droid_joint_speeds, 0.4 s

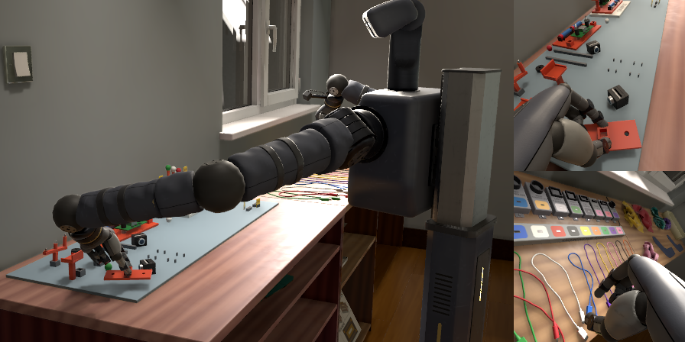R joints 64 66 -45 93 47 -92 49, 572 -498 211, -4 -8 -100, 81 -59 1, 13, tips 15 27 124, 15 66 126, 7 44 74, -10 40 66, -22 39 60. L joints 40 78 -52 63 135 -77 -54, 435 510 53, -28 -42 -87, -83 56 0, 3, tips 14 -34 124, 19 -59 126, 7 -44 64, -10 -42 57, -22 -41 52. Torso joints 609. Base. Camera -587 1343 551, 61 -77 -21, -78 -62 2

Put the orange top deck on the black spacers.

[0.00, 0.00, 0.00, 0.00, 0.00, 0.00, 0.00, 0.88, 0.000, 0.000, 0.000, 0.000, 0.000, 0.000, 0.000, 0.000, 0.000, 0.000, 0.000, 0.000, 0.000, 0.000, 0.000, 0.25, 0.00, 0.10, 0.40, -0.27, 0.28, 0.79, 1.00, 0.003, -0.001, 0.000, 0.000, 0.000, 0.000, 0.000, -0.001, -0.004, 0.000, -0.002, -0.002, -0.001, -0.003, -0.003, 0.000, 0.000, 0.000, 0.000]
